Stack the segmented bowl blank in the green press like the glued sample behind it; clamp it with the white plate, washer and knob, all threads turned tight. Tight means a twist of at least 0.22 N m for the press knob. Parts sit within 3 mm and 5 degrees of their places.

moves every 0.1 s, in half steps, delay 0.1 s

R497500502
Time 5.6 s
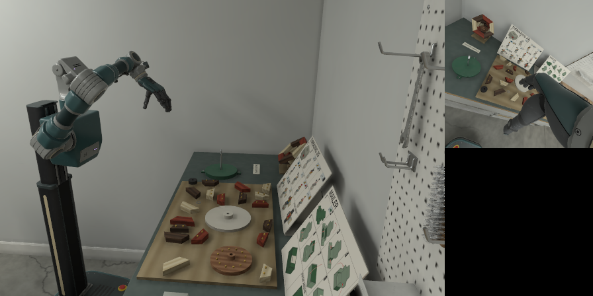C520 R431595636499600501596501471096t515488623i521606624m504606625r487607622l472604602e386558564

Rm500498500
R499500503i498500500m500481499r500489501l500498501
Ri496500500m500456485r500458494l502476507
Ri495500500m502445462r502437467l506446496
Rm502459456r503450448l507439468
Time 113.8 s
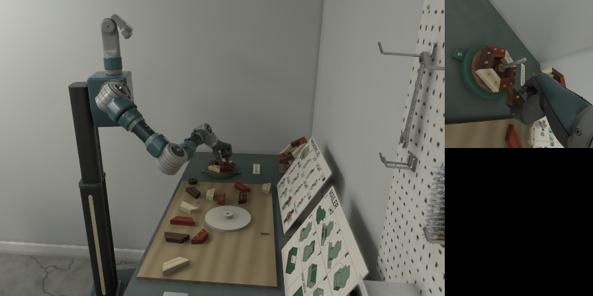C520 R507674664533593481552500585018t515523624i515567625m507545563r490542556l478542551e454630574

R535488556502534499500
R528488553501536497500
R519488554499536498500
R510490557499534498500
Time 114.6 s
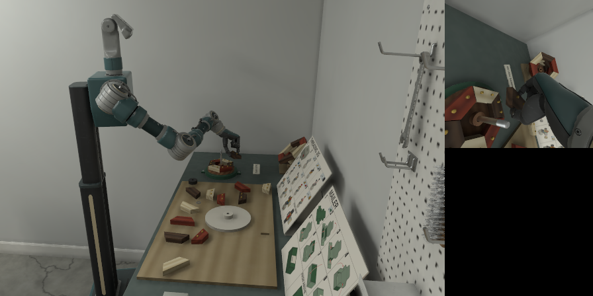C520 R516670688519592467587500549018t515523624i515567625m507545563r490543556l478542551e458631614

R485512521500508500500e503488524
R489510505e500496507
R496502500502500499500e500498500
hold
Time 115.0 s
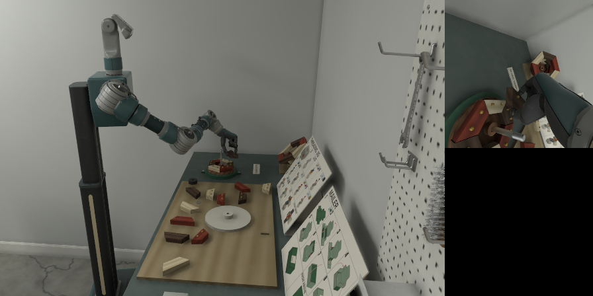C520 R514672694517592465591500542018t515523624i515567625m507545563r490543555l478542551e459628621

hold
hold
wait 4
R496504498498502501500
R494510494497504502500e504494502
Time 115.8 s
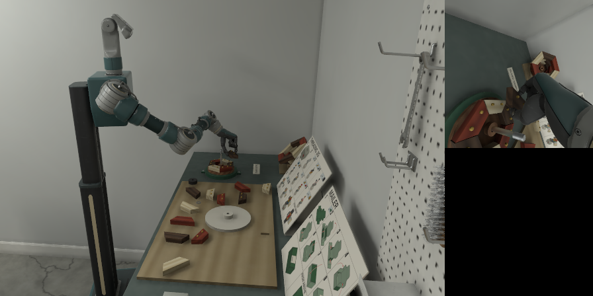C520 R514672694517592465591499542018t515523624i515567625m507545563r490543555l478542551e459628620

R493514497498504501500e507490500
R496516498e507492500
R497514499t502516497e504494500
R497512499e504492500
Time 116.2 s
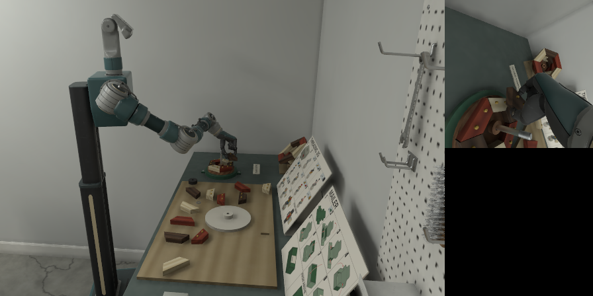C520 R513675693516592464592500540018t515523624i515567625m507545563r490543556l478542551e460626620

R496508500e507490500
R496506500e507490500
R498504501e507490500
R498506501e506490501
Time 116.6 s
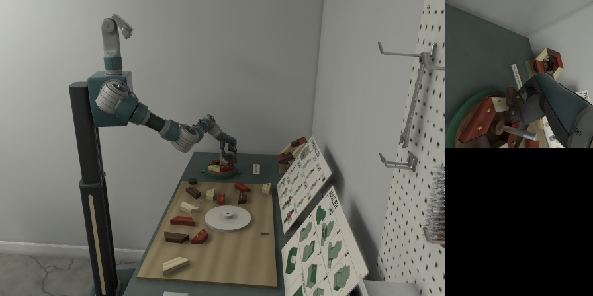C520 R513677693516592464592500540017t516523624i515567625m507545563r490543556l478542551e461625620

R497508499e506492501
R497510499e506492501
R497510499e506492501
R497510499e506492501
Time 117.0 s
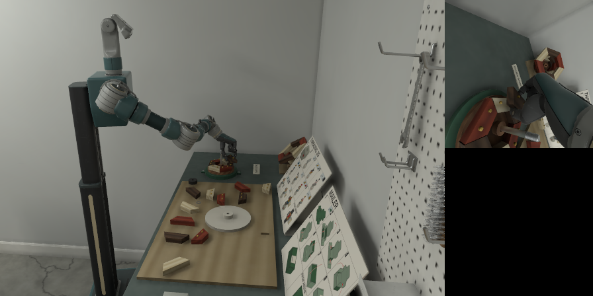C520 R513678693516592464592500540017t515524624i515567625m507545563r490543556l478542551e462623620

Re503496501
hold
hold
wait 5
R496502498
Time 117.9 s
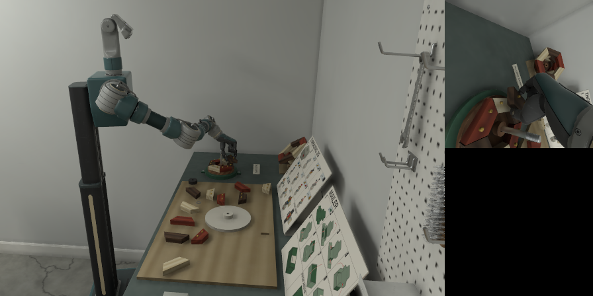C520 R513679693516592464592500540017t514524624i515567625m507545563r490543556l478542551e463621620

R496496498
R496496500502498496500
R494494501504496491500
R493494500504496491500
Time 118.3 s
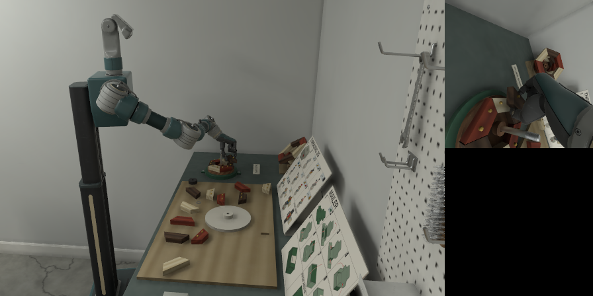C520 R513678693518592465591498541018t516523624i515567625m507545563r490543555l478542551e463621619

R494494499504496491500
R496498500503498493500
hold
hold
